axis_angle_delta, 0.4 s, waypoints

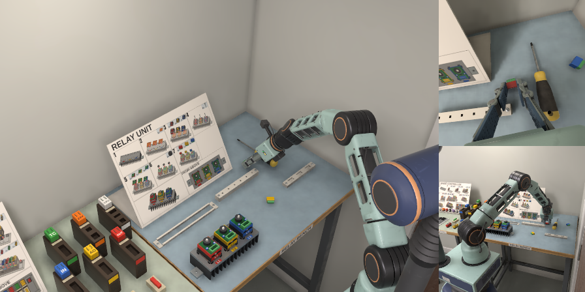R 730 -166 24, 56 12 -82, 20 -98 0, 25. Base. Camera -337 883 1382, 58 -49 -65, -62 -78 4

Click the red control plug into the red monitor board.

position: -1.1 1.4 2.1; rotation: -0.11 0.99 0.01 2.2; gripper: 1.7
